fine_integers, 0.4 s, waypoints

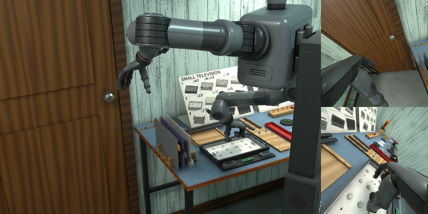R 309 -254 55, 0 -3 -100, -46 -89 2, 25, tips 17 17 108, 27 75 109, 6 43 72, -13 41 63. L 529 199 437, 0 1 -100, -100 0 0, 96, tips 17 13 122, 29 -106 123, 6 -107 125, -18 -107 121. Base. Camera -432 1310 968, 56 -73 -39, -81 -59 -5
30925,-25354,5518,30281,-7314,80,2537,1720,1739,10778,2657,7529,10905,560,4323,7153,-1323,4074,6293,52888,19909,43678,-22159,22188,72,9600,1686,1265,12195,2906,-10598,12349,560,-10690,12459,-1799,-10702,12099,0,0,0

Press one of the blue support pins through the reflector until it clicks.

30680,-26050,6595,30632,-5582,-6,2525,1680,1695,10719,2663,7513,10898,560,4358,7343,-1325,4058,6586,52900,19896,43643,-22218,22216,3,9600,1685,1264,12196,2906,-10598,12349,560,-10690,12459,-1799,-10702,12099,57,-3,-1
